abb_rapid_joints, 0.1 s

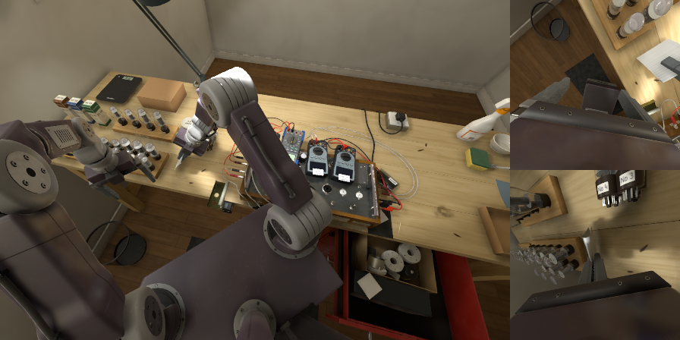R joints -6 49 98 73 26 -17, 547 -24 876, 33 45 -83, -57 -60 -56, 2. L joints -5 33 97 0 50 5, 458 154 947, 0 0 -100, 0 -100 0, 110. Torso joints 652. Camera -1 -34 1551, 43 -27 -86, -53 -85 0
T_ROB_R: MoveAbsJ [-6.3,48.8,98.4,72.8,25.6,-16.7], vmax, fine, tool0;
T_ROB_R: g_MoveTo 1.8;
T_ROB_L: MoveAbsJ [-4.9,33.1,96.6,0.0,50.4,4.8], vmax, fine, tool0;
T_ROB_L: g_MoveTo 110.0;
Set_torso [651.8];

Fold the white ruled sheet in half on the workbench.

T_ROB_R: MoveAbsJ [-3.6,52.5,103.3,101.5,30.9,-49.1], vmax, fine, tool0;
T_ROB_R: g_MoveTo 4.3;
